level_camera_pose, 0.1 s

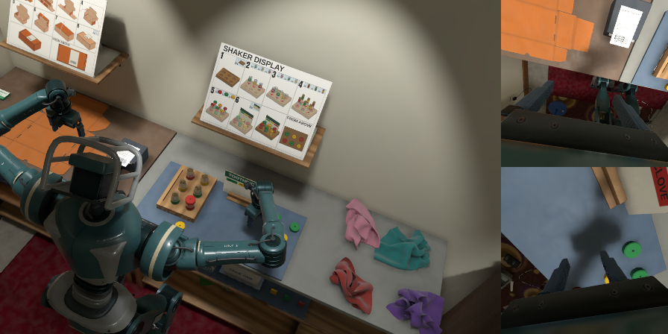R 201 1476 951, -1 100 0, 66 0 75, 58. L -527 1264 1138, 0 100 0, 92 0 -39, 110. Base. Camera 1566, 9 77 63, 99 -12 0
R550869488499600500566500575058 L368816535500600500592500461110 B500500500

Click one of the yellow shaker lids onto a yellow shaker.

R563871484499600500568500573058
